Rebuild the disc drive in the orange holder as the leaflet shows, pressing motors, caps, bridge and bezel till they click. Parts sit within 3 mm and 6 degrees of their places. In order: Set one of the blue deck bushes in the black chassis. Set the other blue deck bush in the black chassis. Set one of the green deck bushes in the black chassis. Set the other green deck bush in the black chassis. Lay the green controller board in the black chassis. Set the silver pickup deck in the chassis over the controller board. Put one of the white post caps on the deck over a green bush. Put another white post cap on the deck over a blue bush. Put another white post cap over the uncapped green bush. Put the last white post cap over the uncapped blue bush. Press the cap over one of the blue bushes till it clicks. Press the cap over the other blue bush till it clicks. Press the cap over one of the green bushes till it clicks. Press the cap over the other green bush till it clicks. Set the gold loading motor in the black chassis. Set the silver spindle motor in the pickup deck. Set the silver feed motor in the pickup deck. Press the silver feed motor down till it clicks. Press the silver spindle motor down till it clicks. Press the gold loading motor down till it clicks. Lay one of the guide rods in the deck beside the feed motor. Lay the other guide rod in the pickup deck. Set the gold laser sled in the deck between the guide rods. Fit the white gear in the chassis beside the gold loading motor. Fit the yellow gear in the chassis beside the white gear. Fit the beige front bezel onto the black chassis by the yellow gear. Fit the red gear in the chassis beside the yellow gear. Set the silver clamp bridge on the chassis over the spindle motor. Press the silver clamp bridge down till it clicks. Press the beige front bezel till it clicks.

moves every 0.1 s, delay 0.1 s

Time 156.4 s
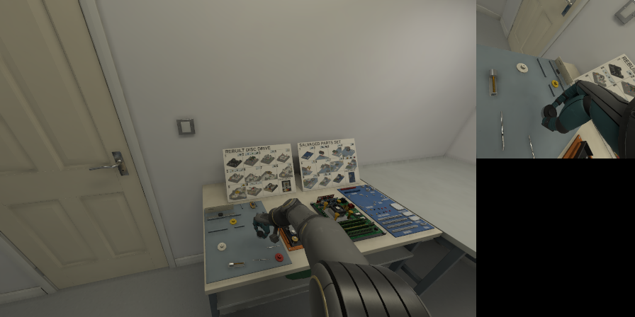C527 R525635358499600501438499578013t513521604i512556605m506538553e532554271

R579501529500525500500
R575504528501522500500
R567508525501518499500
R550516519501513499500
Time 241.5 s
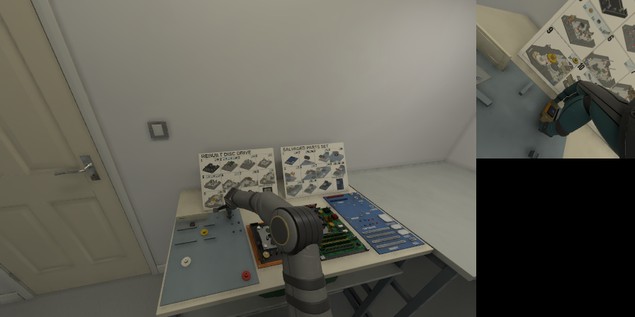C527 R490648398500600500484500599028t513512605i513568605m505537556e531568311

hold
Rm500498500
hold
Rm500498501
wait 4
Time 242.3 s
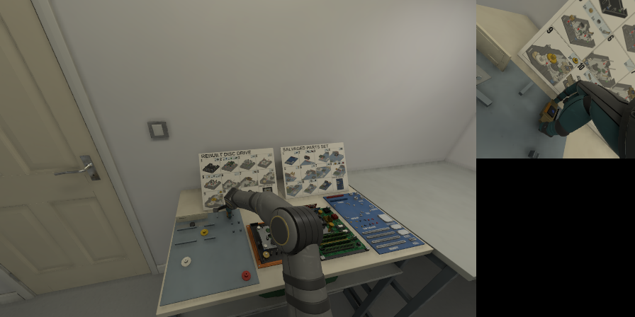C527 R490648398500600500484500599025t513512605i513568605m504532557e531568311

R501498500
R501496500
R499493496
R497492490
R493493477
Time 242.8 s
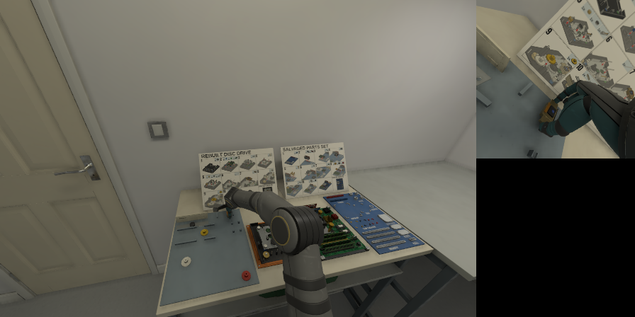C527 R489647397500600500484501599025t513512605i513568605m504532557e532567309

R490496466
R490501466
R493506474
R497508486
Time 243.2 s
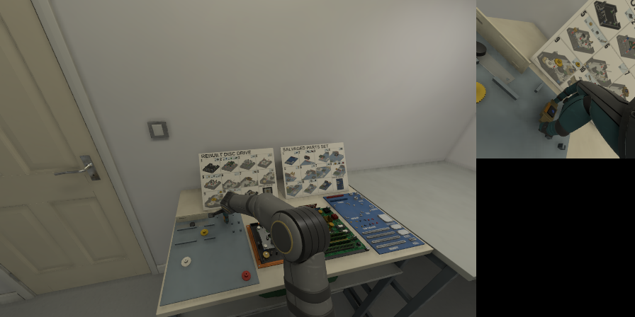C527 R486646386500600500484500599025t513512605i513568605m504532557e529562302

R499506494
hold
R500501501
hold
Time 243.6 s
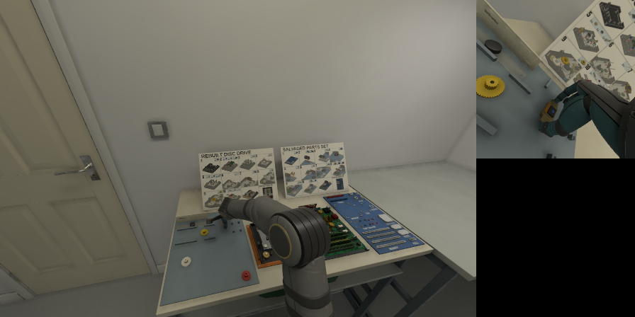C527 R485648384500600500484500599025t513512605i513568605m504532557e528561301

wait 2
Rt501511499i501489499m500500501
Rt500504500i500496500
Rt500499500i500501500m500500499
Rt500499500i500501500m500500499
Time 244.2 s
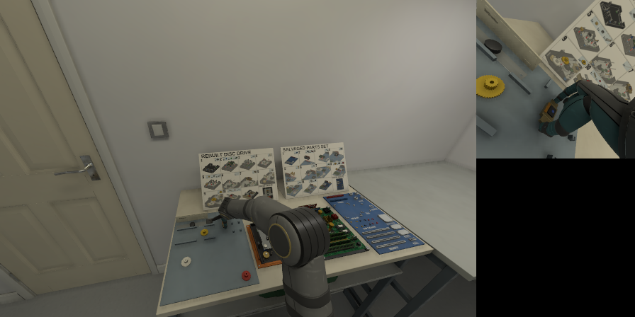C527 R485648384500600500484500599026t513511605i513568605m504532557e528561302

Rt500498500i500502500
Rt500498500i500502500
Rt500495500i500505500m500501501
Ri500503500m501502503
Rm501502503
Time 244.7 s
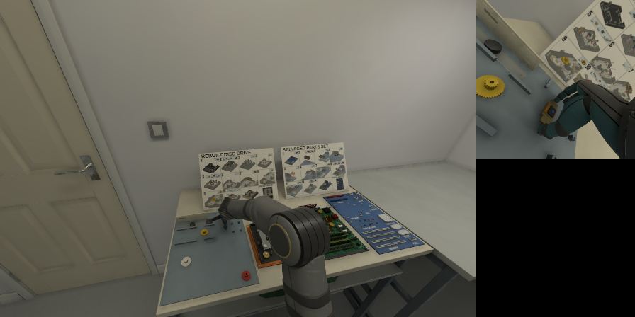C527 R485648384500600500484500599034t513506605i513573605m505532557e528561302

Rm501503503
R500499500m500503503
R500498500
R500496500m500501502
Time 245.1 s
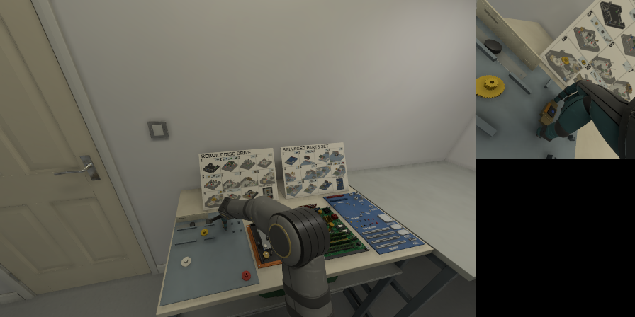C527 R485648384500600500484500599037t513505605i513573605m505536561e528561302

R501492500m500501501
R501487500
R501483500
R501482500
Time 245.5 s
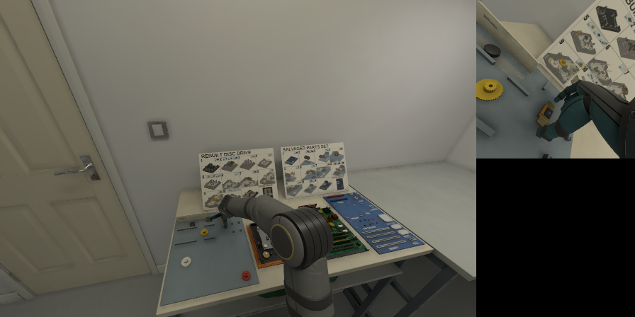C527 R485644384500600500484500599038t513505605i513573605m505537562e529560300

R501487500
hold
hold
hold
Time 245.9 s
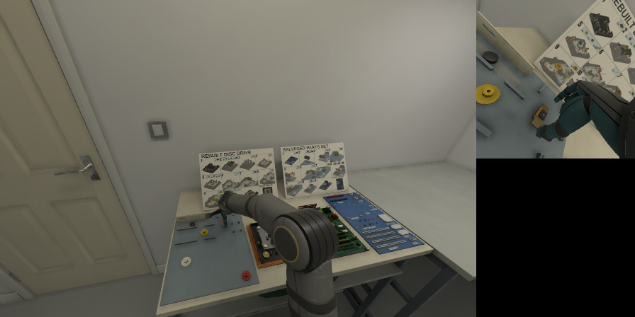C527 R485641384500600500484500599038t513505605i513573605m505537562e530560299

R500499501500494500500t500501500i500498500
R500498501500486500500t500507500i500492500
R500498501500475501500t500510500i500489500e527505509
R500499501500465500500t500510500i500495500
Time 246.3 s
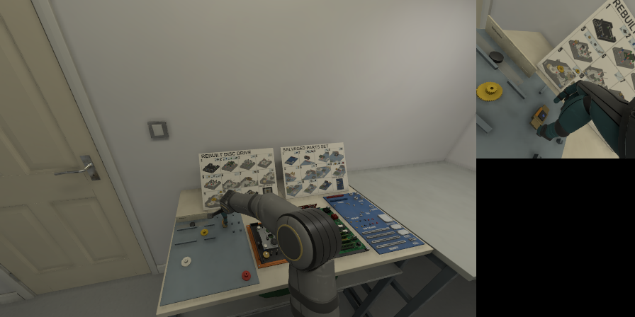C527 R485641384500600499469501595029t513510605i513566605m505537562e534560300

R500498502500456500500t500503500i500495500
R500497502500449501500t500501499i500495499
R500495503500446502500i500498500
R501496504500445502500t500501500i500499500
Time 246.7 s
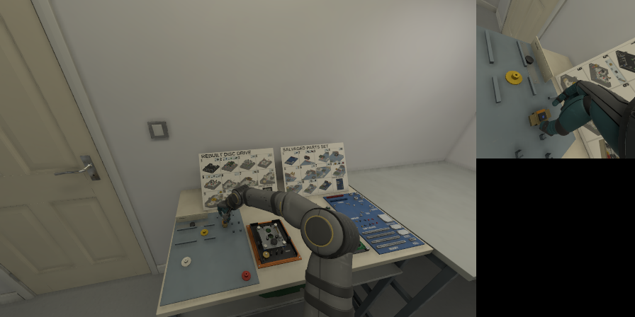C527 R485640384501600499426501567023t513514604i513561605m505537562e548567308

R500498504500448501500t500505500i500495500m500500499
R500500503500452501500t500500501i500499500m500500501e497551532
R499501502500460501500t500504499i500496499m500500499
R500502502500469500500t500501500i500503500m500500501
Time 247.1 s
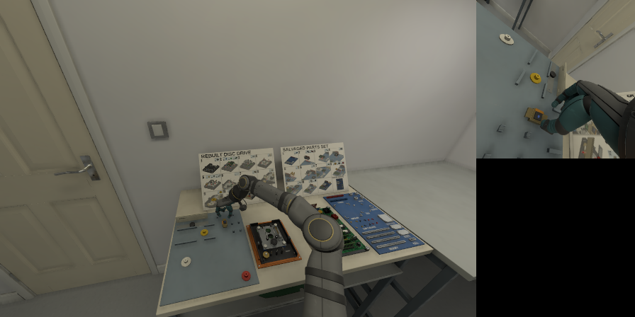C527 R484639386499600500400499504019t513516605i513559605m505537562e554591323

R500501501500480500500t500501500
R500500501500488500500
R500500500i500501500
hold
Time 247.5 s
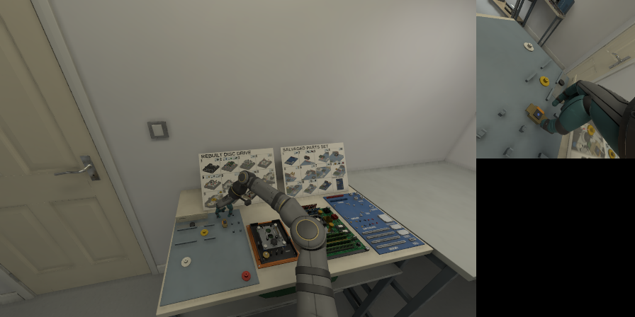C527 R484640386499600500401499484020t513517605i513562605m505537563e550595326

hold
hold
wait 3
R501507498
R501514496
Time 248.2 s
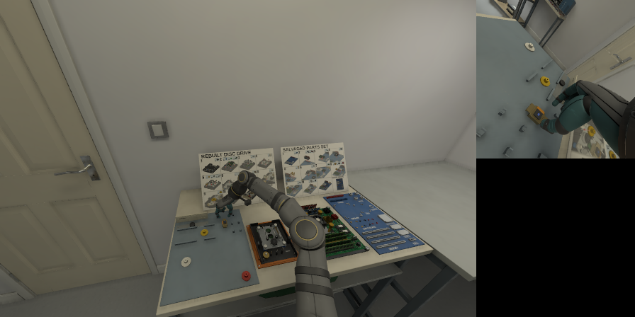C527 R484641386500600500401500484020t513517605i513562605m505537563e550596326

R502519495
R502518496
R501514497
R500510498
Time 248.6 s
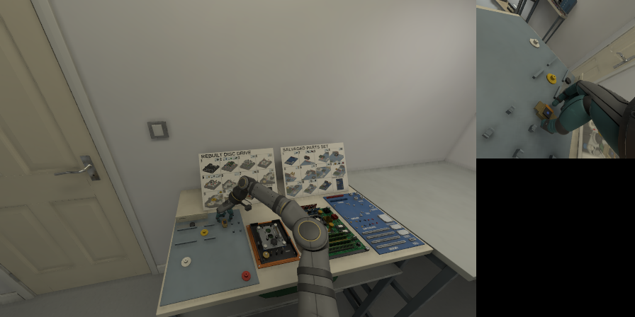C527 R485647384500600500401500484020t513517605i513562605m505537563e552597326

hold
R501502500
hold
hold
hold
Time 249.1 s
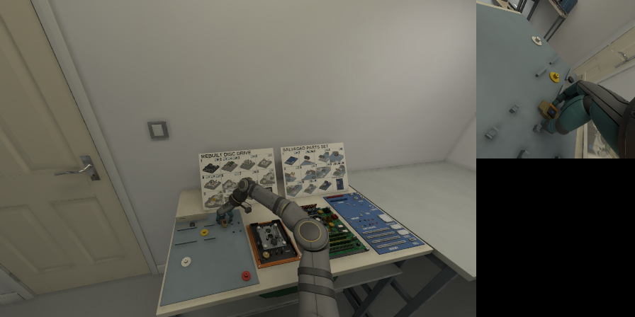C527 R485649384500600500401499484020t513517605i513562605m505537563e553598326

Rt500505500i500496500
hold
Rt500505500i500496500
Rt500505500i500496500
Rt500504500i500496500
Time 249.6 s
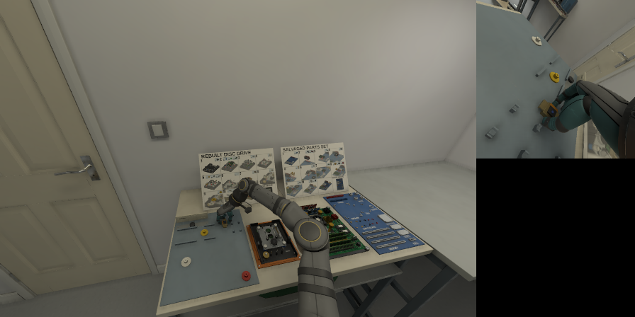C527 R485649384500600500401499484013t513522605i513558605m505537563e553598326

Rt499500500i499500500
Rt500505499i501495499m500500499
Rt501510497i502490497m500500497
Rt501513496i502487496
Rm500500497
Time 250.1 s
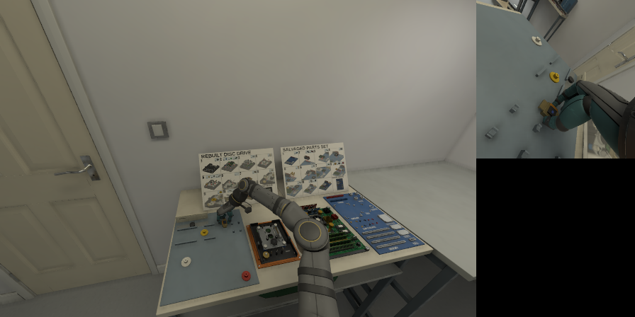C527 R485649384500600500401500484010t513524605i513556605m505537562e553598326

Rt501513496i501487496m500500497
hold
Rm500500497
hold
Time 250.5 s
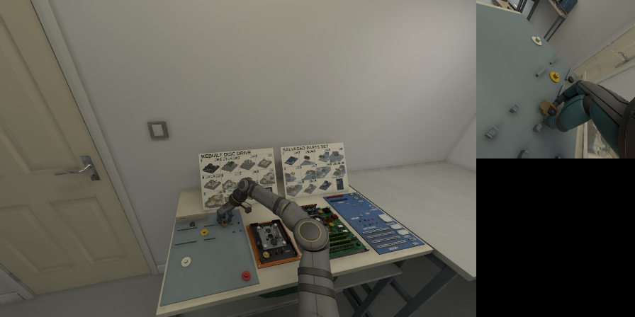C527 R485649384500600500401499484009t513524604i513556605m505537558e553598326

hold
Rm499497499
hold
hold
Rm500498501
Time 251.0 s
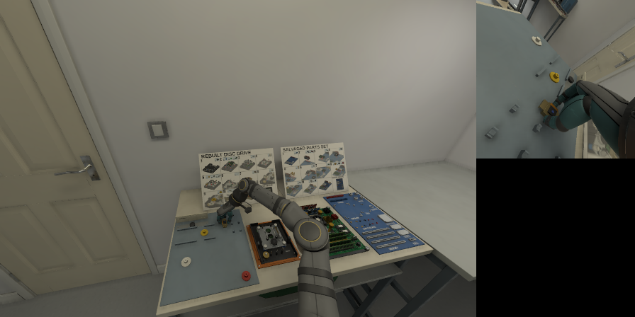C527 R485649384500600500401499484008t513524604i513556605m505533556e553598326

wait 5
R500498500
R500495500
R501491500501502500500
R503486499501506500500
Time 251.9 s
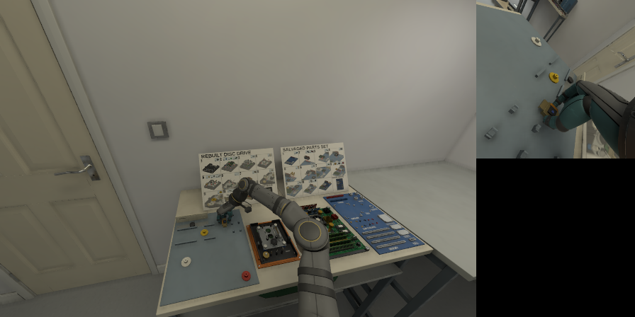C527 R485647384500600500401500485007t513524604i513556605m505533556e553597325

R511478497500513500500
R520471494500521500500
R535473490500533500500
R546481486500542500500e540456449
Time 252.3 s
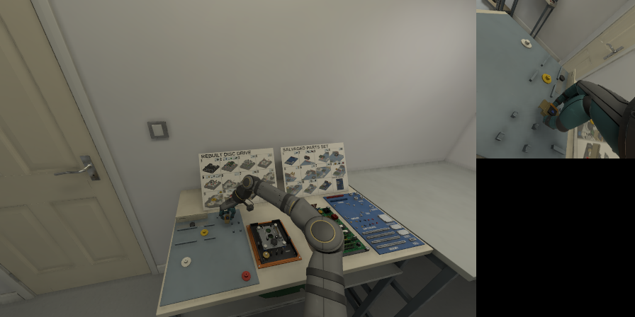C527 R491645380500600501400500504007t513524604i513556605m505533556e558596318

R552491483499547500500
R552497483499548501500
R552500483499548501500
R552501484499547500500
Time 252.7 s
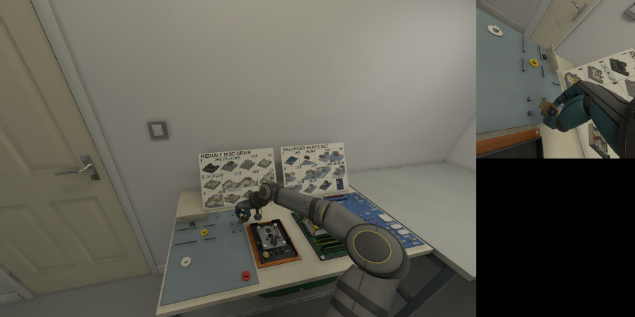C527 R508636377500600501419499559007t513524604i513556605m505533556e569573301

R552502484499545500500
R551503485499541500500
R544507487500533500500
R535510490500523499500
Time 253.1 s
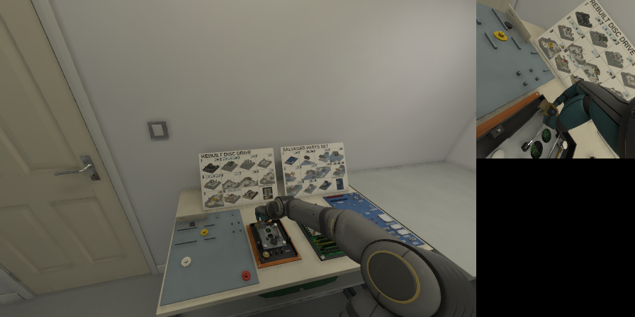C527 R529637371499600500467499595007t513524604i513556605m505533556e557556279

R522510493500514499500
R511507497
R504504499499503500500
hold
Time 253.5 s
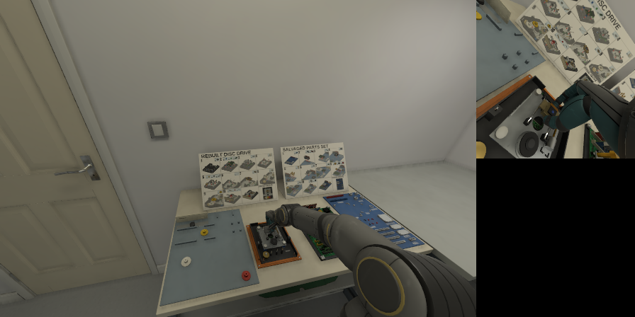C527 R535640369500600500480500598007t513524604i513556605m505533556e553554277

hold
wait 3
R500500501
hold
hold
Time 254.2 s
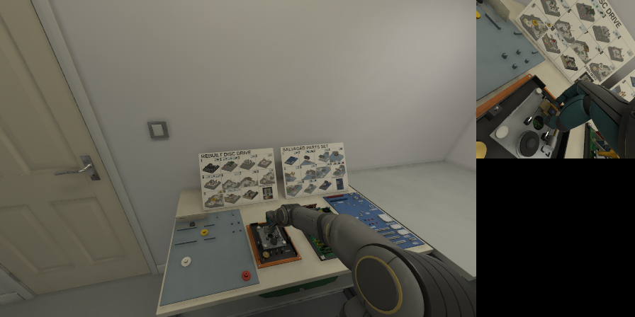C527 R535640369500600500480500598007t513524604i513556605m505533556e553554277

hold
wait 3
R500501501
R500504501
R500506501
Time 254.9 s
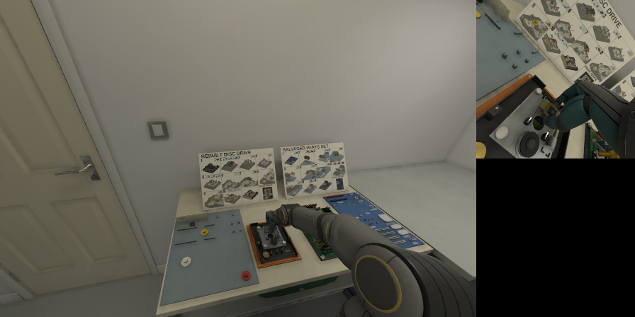C527 R535641369500600500480500598007t513524604i513556605m505533556e553554278

R500507500500500501500
R500506500
R500506500
R500504501
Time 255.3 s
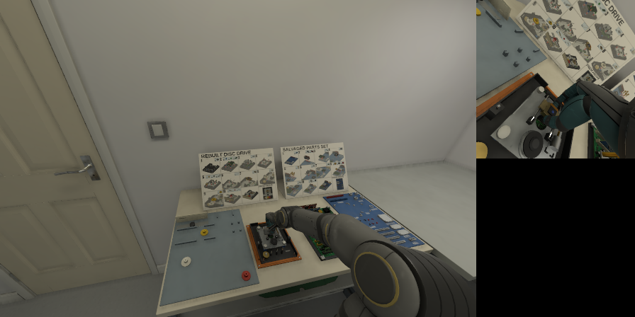C527 R535643369499600500480500598007t513524604i513556605m505533556e553555279

R500503501
hold
hold
hold
Rt500507498i501493498m500499501
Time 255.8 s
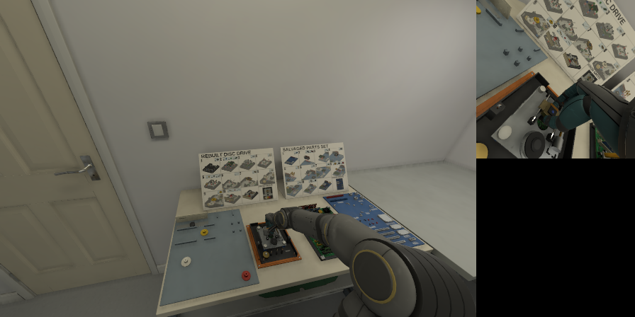C527 R535644369499600500480500598007t513524604i513556605m505533556e553555279

Rt500501500i500499500m500499500
Rt500499500i500501500m500500499
Rt500499500i500501500m500501499
Rt500498500i500502500m500501500
